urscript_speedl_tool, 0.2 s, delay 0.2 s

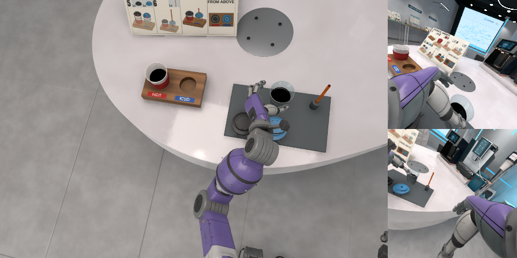R 366 748 -1, 0 100 0, 40 0 92, 96, tips 15 -12 123, 21 106 124, 4 106 125, -13 107 122. L 140 860 347, 61 58 54, 66 1 -75, 87, tips 16 4 124, 24 -97 125, 6 -97 125, -10 -40 66. Base. Camera 997, -12 95 28, 99 12 0

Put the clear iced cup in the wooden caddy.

speedl(in_tool([0.000, 0.000, 0.000, 0.00, 0.00, 0.00]), a=5) # right
rq_move(0) # right
set_thumb([0.000, 0.000, 0.000]) # right
set_index([0.000, 0.000, 0.000]) # right
set_middle([0.000, 0.000, 0.000]) # right
set_ring([0.000, 0.000, 0.000]) # right
speedl(in_tool([0.000, 0.000, 0.000, 0.00, 0.00, 0.00]), a=5) # left
rq_move(24) # left
set_thumb([0.000, 0.000, 0.000]) # left
set_index([0.000, 0.000, 0.000]) # left
set_middle([0.000, 0.000, 0.000]) # left
set_ring([0.000, 0.000, 0.000]) # left
set_base([0.000, 0.000, 0.00])
